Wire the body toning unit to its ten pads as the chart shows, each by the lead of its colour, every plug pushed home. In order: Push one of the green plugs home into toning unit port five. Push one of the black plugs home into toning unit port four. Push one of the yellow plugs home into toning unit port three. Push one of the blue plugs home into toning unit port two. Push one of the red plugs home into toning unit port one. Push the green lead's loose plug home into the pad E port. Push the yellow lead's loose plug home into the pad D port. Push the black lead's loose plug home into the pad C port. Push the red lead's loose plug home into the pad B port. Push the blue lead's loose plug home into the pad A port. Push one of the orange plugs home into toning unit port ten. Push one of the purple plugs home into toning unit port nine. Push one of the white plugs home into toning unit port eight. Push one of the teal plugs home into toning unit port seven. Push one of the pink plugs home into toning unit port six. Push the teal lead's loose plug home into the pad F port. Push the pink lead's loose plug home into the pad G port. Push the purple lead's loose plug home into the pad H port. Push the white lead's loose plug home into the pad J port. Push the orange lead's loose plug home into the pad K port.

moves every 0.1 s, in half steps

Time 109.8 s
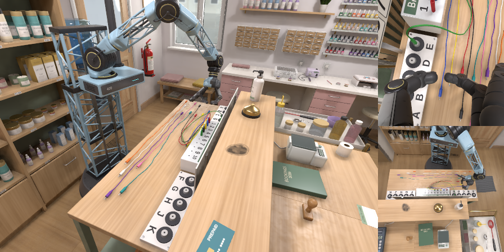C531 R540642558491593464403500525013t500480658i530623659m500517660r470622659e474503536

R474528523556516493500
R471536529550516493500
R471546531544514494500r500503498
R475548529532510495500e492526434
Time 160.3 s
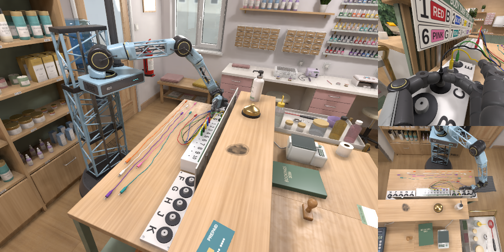C531 R570656558514513402401500486004t500486658i530595676m500513661r470596676e492559598

R500506502t500508496m500486492
R500498500t500501500m500499500
Rt500499500m500501500
R500496500
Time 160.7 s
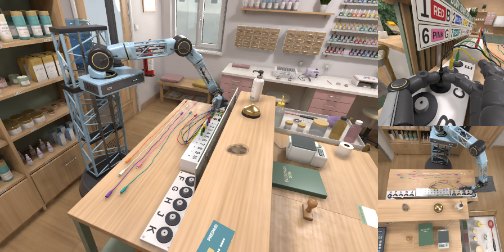C531 R570656558514514402401500486004t500485659i530595676m500513661r470596676e492559598

Rt500498500m500502500
Rt500497500i500507497m500503500r500507497
Rt500494499i500517491m500505499r500517490
Ri500522486r500521487
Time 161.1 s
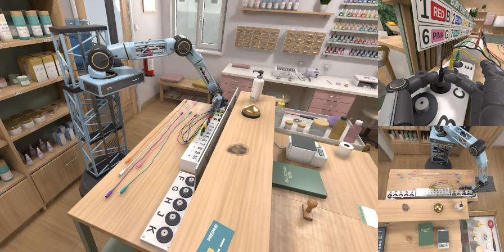C531 R570656558514514402401500486010t500482658i530602673m500516661r470603673e492559598

Ri500519487r500519487
R500500500t500499500i500513490r500513490
R499496508i500508494r500507494
R496488518i500505496
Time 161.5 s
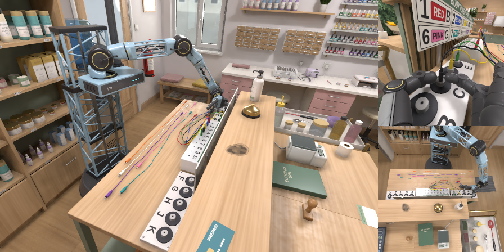C531 R570656558514514402401500486016t500479658i530622659m500518660r470621660e492559598

R493478531502502500500r500504496
R485470534504504500500e492470505
R467450529512506501500r500504496e494430478
R448430519522510502500
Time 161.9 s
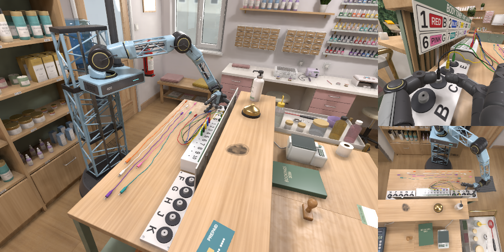C531 R566650565512518402401500488016t500479658i530625657m500519660r470621660e490551598

R440428508532516501500r500503497
R440444500540520500500
R445466495546522498500t500501499m500498499
R451478493548524495500t500503499i500498502m500495498r500502498
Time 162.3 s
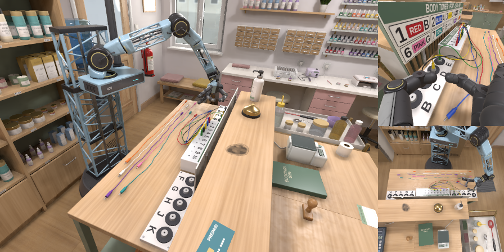C531 R554639566502543410400503499016t500479658i530625657m500518660r470621661e486526586

R455488494548524494500t500501500i500500499m500498500r500504496
R461496494548522494500t500503499i500498502m500496498r500502498
R463500493550522493500t500500501i500502498m500502501r500503497
R465504491550522493500i500504496
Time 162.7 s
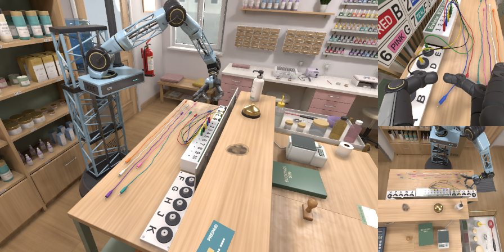C531 R545638565493570429401505515010t500482657i530622660m500515658r470619662e481510569

R465506491549522491500i500503497r500503497
R463508491549522491500t500499500i500504497r500503497
R461510492549522491500r500503497
R461514490549522491500i500502498
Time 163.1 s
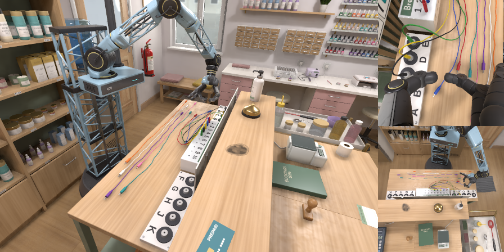C531 R537640564490589457405504531013t500481658i530624658m500517660r470616664e474499551

R457522490549520491500i500501499r500505496
R453526490549520491500
R447534491545520490500
R447542491539518490500r500505496
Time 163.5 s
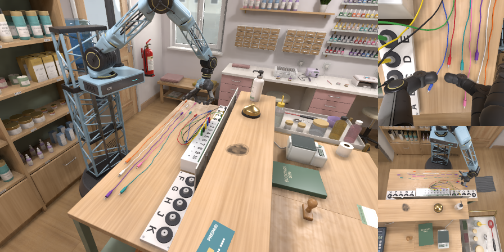C531 R528646563492599488411498545013t500480658i530625657m500517660r470620661e466494531

R451546495528514493500r500504496
R461540496516510497500
R478526498508504499500r500504496
R490512499504502500500r500503497
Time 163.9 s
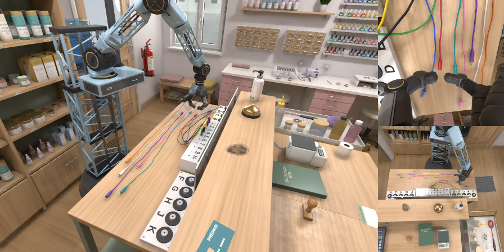C531 R520654563495600502414495550013t500480658i530625657m500517660r470620661e463494523

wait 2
Rr500503497
hold
Rr500503497
Rr500503497
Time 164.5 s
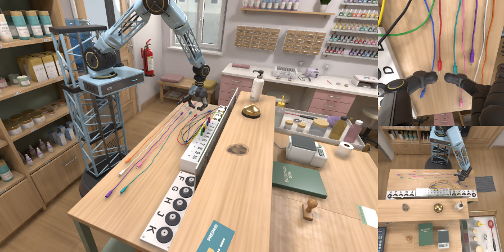C531 R520654563495600502414495551013t500480658i530625657m500517660r470618663e463495522

Rr500506494
R498510496
R493526491
R491540487
R493544489
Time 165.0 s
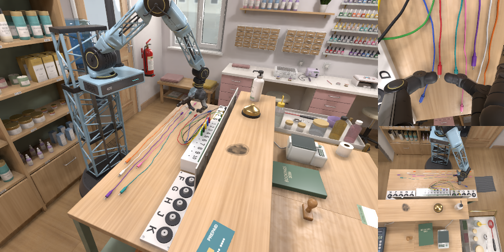C531 R519659561495600502414495551013t500480658i530625657m500517660r470619662e465497522

R495538492
R498528498
R498516500
hold
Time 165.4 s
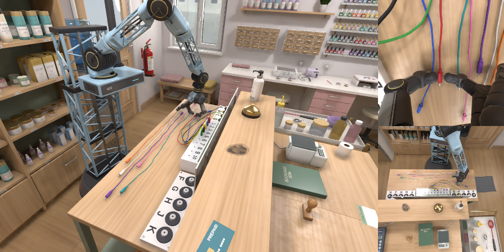C531 R518665560495600503414494551013t500480658i530625657m500517660r470619662e468501522

hold
R500498500
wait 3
R500502500
R500506500
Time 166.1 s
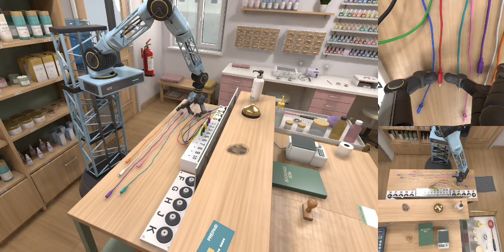C531 R518665560495600502414495551013t500480658i530625657m500517660r470619662e469501522

hold
R500504500
R500504500
R500504500
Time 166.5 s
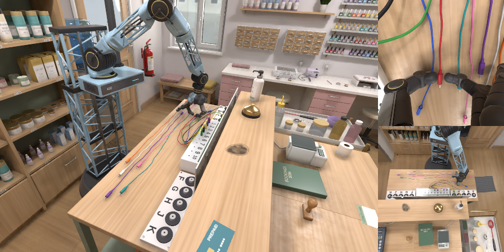C531 R518666560495600502414495551013t500480658i530625657m500517660r470619662e469502522

R500502500
R500502500
Rt500503500m500497500
Rt500505500m500495500
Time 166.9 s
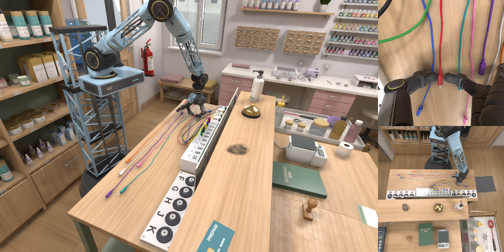C531 R518667560495600502414495551012t500481657i530625657m500517660r470619662e469502522

hold
Rt500504500m500495500
Rt500499500m500499500
Rt500501499i500498502m500495498r500505496
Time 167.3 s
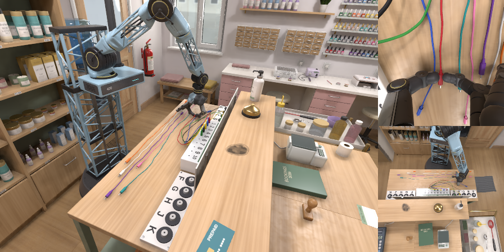C531 R518667560495600502414495551005t500484658i530625657m500513660r470619662e469502522

Rt500502499i500494505r500503498
Ri500493506r500501499
Ri500494505m500495498r500498501
R500502500i500494504r500497502
